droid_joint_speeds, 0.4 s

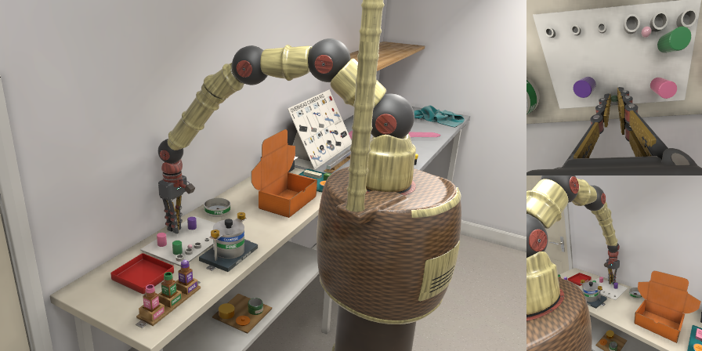R joints -28 51 36 55 0 37 13, 641 328 29, 0 0 -100, -27 96 0, 13. Torso joints 374. Base. Camera -751 1131 913, 69 -60 -40, -65 -76 1

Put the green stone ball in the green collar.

[0.00, -0.02, 0.01, 0.02, 0.00, 0.00, 0.00, 1.00, 0.000, 0.000, 0.000, 0.000]
